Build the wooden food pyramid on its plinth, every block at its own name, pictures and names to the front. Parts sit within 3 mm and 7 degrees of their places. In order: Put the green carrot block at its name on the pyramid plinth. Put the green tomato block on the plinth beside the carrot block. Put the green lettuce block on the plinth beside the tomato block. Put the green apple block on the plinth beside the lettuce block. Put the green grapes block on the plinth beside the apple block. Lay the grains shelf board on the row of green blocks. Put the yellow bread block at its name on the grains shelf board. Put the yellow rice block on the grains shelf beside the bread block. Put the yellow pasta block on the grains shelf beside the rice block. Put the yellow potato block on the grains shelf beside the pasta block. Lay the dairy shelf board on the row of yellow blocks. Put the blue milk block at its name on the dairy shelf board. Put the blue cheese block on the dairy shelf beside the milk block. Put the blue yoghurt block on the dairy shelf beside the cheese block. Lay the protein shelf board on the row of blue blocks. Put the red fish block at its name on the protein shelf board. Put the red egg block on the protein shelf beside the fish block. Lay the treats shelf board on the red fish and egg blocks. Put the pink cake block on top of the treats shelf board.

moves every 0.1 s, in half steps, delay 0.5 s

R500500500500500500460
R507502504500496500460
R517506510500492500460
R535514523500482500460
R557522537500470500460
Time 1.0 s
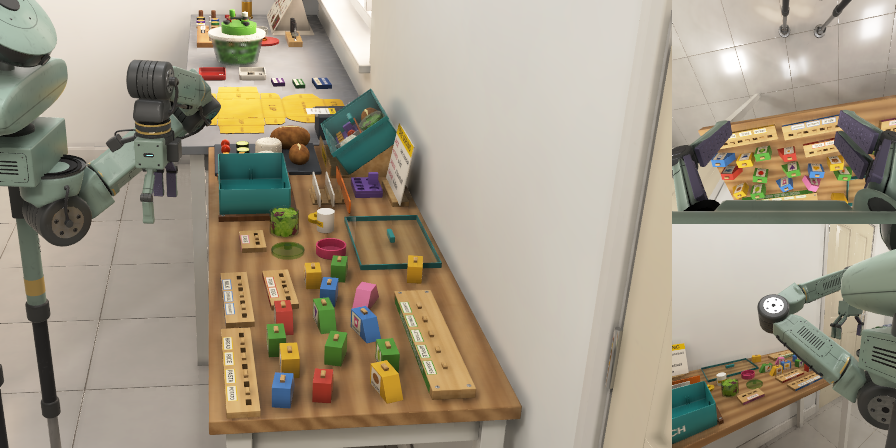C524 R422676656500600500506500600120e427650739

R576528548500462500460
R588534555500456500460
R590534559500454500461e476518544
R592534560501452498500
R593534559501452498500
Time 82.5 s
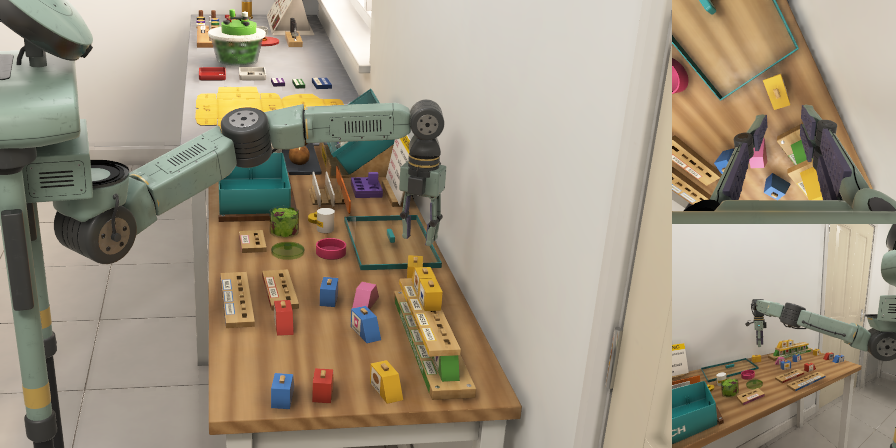C524 R549707707500600500594500465043e459655700

R500498500
hold
R498506499
R498516499
R500530500
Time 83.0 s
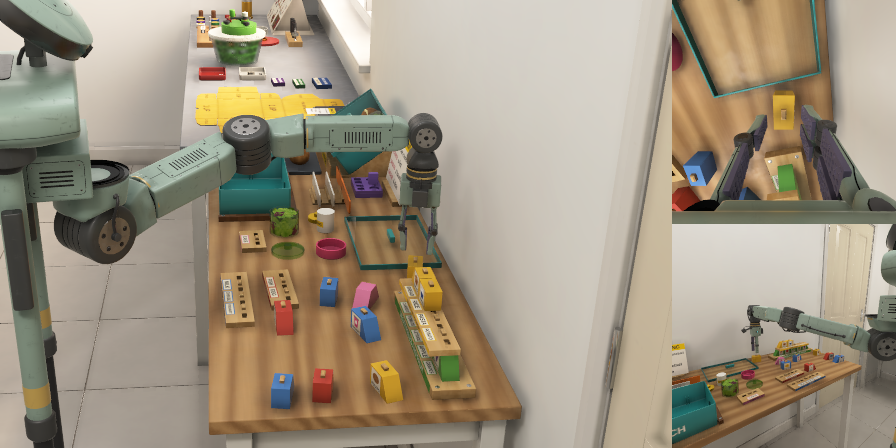C524 R549715713500600500600500490043e459659702

R500542500
R500546500
R500542500
R500530500
R500520500
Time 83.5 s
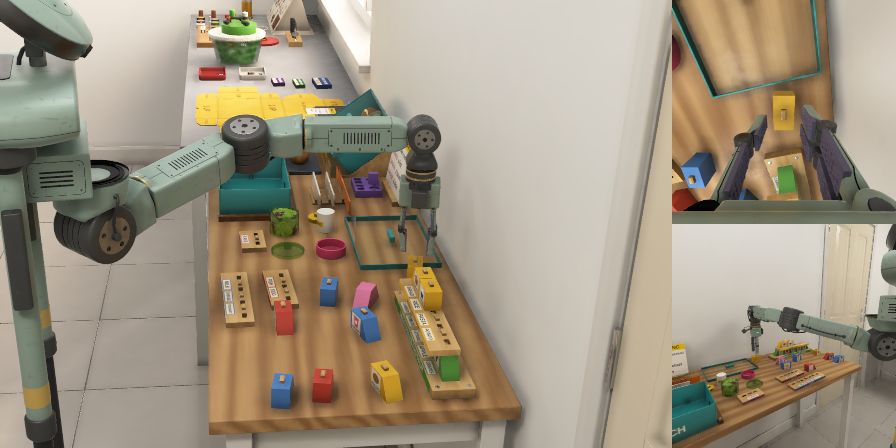C524 R548716712500600500600500490043e459659703

R500510500
R500504500
hold
hold
R500500500500500500460
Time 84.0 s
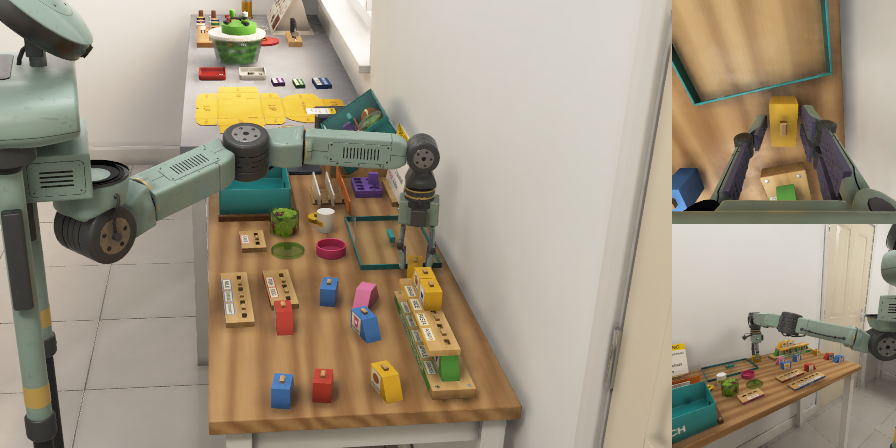C524 R549726712500600500599500490043e458664704

R500500500500500500460
R500500500500500500460
hold
hold
hold
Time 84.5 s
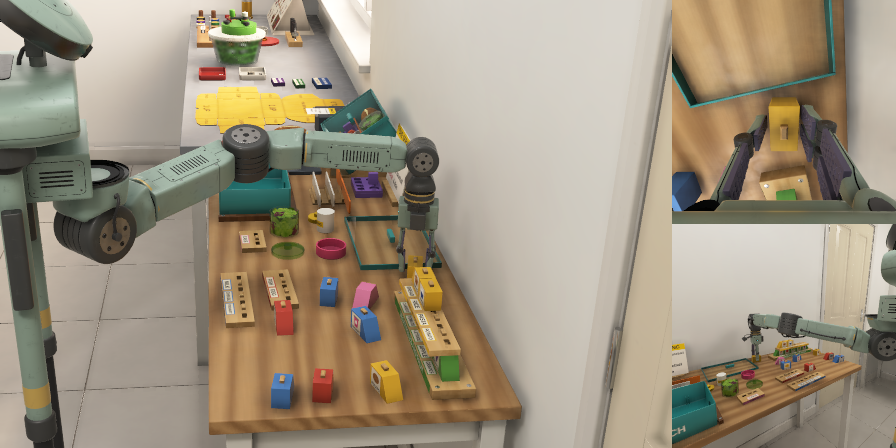C524 R549728712500600500599500490043e458664704

hold
hold
hold
hold
R500486500
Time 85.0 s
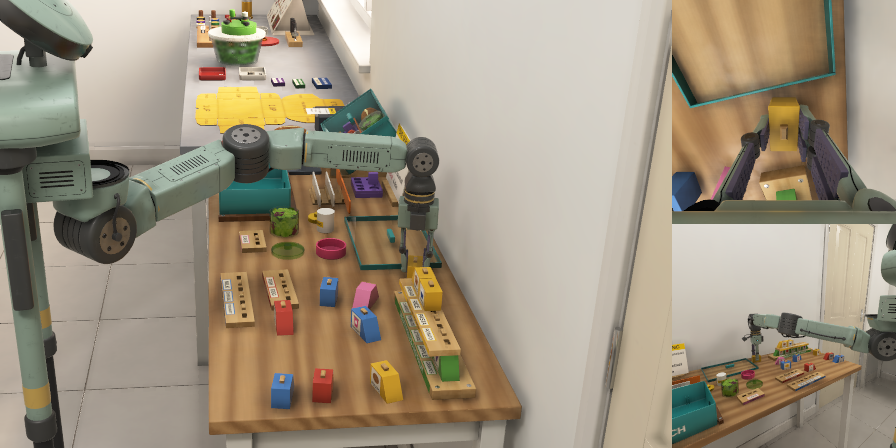C524 R549728712500600500599500490031e458664704

R500470500
R500440500
R499418497501504503500
R502412489501530503500
R502420478500558500500
R503436457500574500500
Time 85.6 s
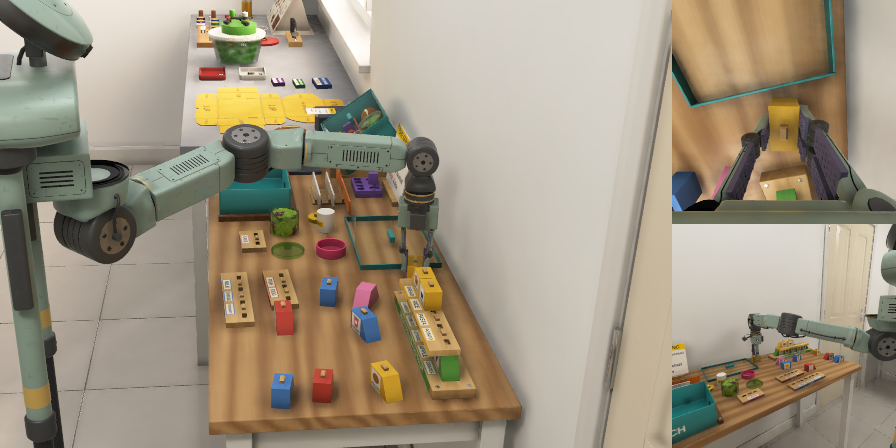C524 R548727713500600500599500490031e458664704

R502448443500578500500
R503460429500580500500
R503466425500580500500
R503474422499580502500
R504478420499580502500
